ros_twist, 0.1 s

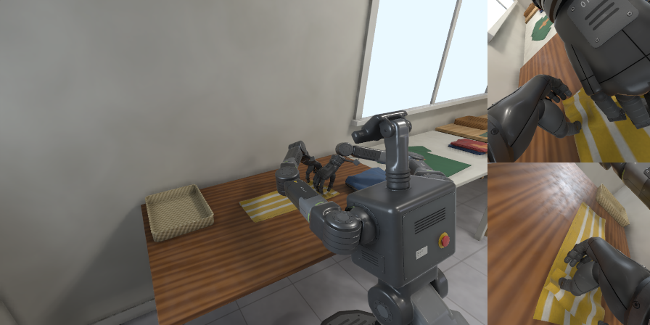R 489 -112 40, 0 2 -100, 3 100 2, 32, tips 15 24 125, 21 70 126, 4 70 126, -13 71 121, -28 73 109. L 608 -142 41, 0 -2 -100, 3 100 -2, 56, tips 15 -12 124, 21 -82 125, 4 -82 125, -12 -83 122, -28 -85 109. Base. Camera -310 699 701, 83 -38 -41, -44 -90 -5

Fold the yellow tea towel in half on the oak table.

right_twist: {linear: {x: 0.010, y: -0.004, z: -0.032}, angular: {x: 0.00, y: 0.00, z: 0.00}}
right_gripper: {position: 0.045}
right_thumb: {thumb_x: 0.000, thumb_y: 0.000, thumb_z: 0.000}
right_index: {index_x: 0.000, index_y: 0.000, index_z: 0.000}
right_middle: {middle_x: 0.000, middle_y: 0.000, middle_z: 0.000}
right_ring: {ring_x: 0.000, ring_y: 0.000, ring_z: 0.000}
right_little: {little_x: 0.000, little_y: 0.000, little_z: 0.000}
left_twist: {linear: {x: 0.011, y: -0.013, z: -0.032}, angular: {x: 0.00, y: 0.00, z: 0.00}}
left_gripper: {position: 0.055}
left_thumb: {thumb_x: 0.000, thumb_y: 0.000, thumb_z: 0.000}
left_index: {index_x: 0.000, index_y: 0.000, index_z: 0.000}
left_middle: {middle_x: 0.000, middle_y: 0.000, middle_z: 0.000}
left_ring: {ring_x: 0.000, ring_y: 0.000, ring_z: 0.000}
left_little: {little_x: 0.000, little_y: 0.000, little_z: 0.000}
cmd_vel: {linear: {x: 0.000, y: 0.000}, angular: {z: 0.00}}
